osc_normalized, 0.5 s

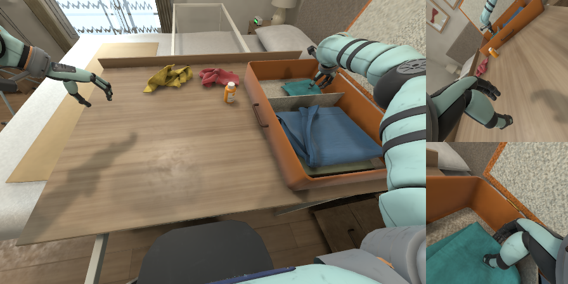R 657 -563 44, 14 7 -99, 7 -100 -6, 33, tips 13 17 104, 18 62 105, 4 62 105. L 554 270 134, 0 0 -100, -43 90 0, 44, tips 13 -11 105, 18 -68 105, 4 -68 105. Base. Head -9 46. Camera 171 -12 429, 54 -10 -84, -15 -99 3

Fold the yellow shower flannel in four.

[-0.021, -0.003, 0.353, -0.107, -0.006, 0.096, 0.02, -0.001, -0.006, 0.000, 0.000, 0.008, 0.000, 0.000, 0.007, 0.000, 0.000, 0.000, 0.000, 0.000, 0.000, 0.000, -0.09, 0.000, 0.000, 0.000, 0.000, 0.000, 0.000, 0.000, 0.000, 0.000, 0.000, 0.000, 0.000, 0.000, 0.000]
